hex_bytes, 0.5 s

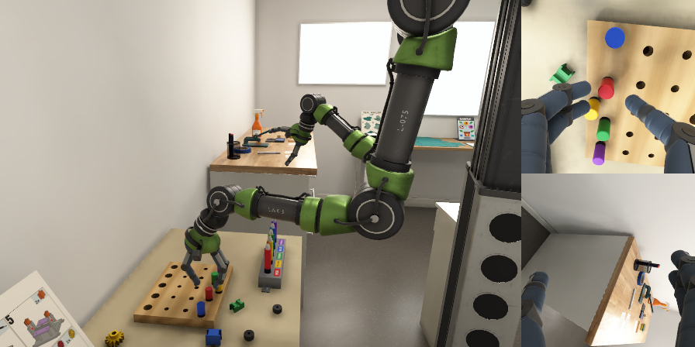R 84 273 1353, -62 54 56, -40 -84 37, 126, tips 0 -75 146, 12 74 147, -12 74 147. L -138 512 764, 6 100 -1, -99 6 11, 37, tips 0 27 145, 12 -26 147, -12 -27 146. Base. Camera 594, 0 28 96, 100 0 0

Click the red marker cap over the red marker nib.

8008008008008008000008008008008008008008008008007F28099D2800800800E7980072E7DB8008C37EC8008B97E3800800800
